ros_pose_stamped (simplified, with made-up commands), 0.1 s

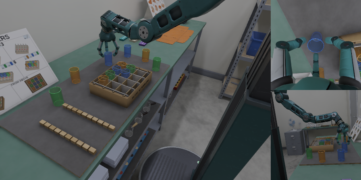R 650 -191 90, 5 -5 -100, -70 71 -7, 62, tips 0 -40 152, 34 20 152, -34 20 152. Base. Camera 57 622 569, 34 -72 -61, -88 -47 5
pose: {position: {x: 0.6498, y: -0.1909, z: 0.0905}, orientation: {x: -0.379, y: 0.925, z: -0.032, w: 0.011}}
gripper: {position: 0.0623}
thumb: {thumb_x: 0.0000, thumb_y: -0.0401, thumb_z: 0.1518}
index: {index_x: 0.0338, index_y: 0.0195, index_z: 0.1521}
middle: {middle_x: -0.0339, middle_y: 0.0196, middle_z: 0.1519}
base: {forward: 0.0000, left: 0.0000, turn_left: 0.000}

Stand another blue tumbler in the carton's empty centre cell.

pose: {position: {x: 0.6499, y: -0.1910, z: 0.0829}, orientation: {x: -0.378, y: 0.925, z: -0.034, w: 0.013}}
gripper: {position: 0.0519}
thumb: {thumb_x: 0.0000, thumb_y: -0.0357, thumb_z: 0.1518}
index: {index_x: 0.0289, index_y: 0.0170, index_z: 0.1516}
middle: {middle_x: -0.0290, middle_y: 0.0171, middle_z: 0.1514}
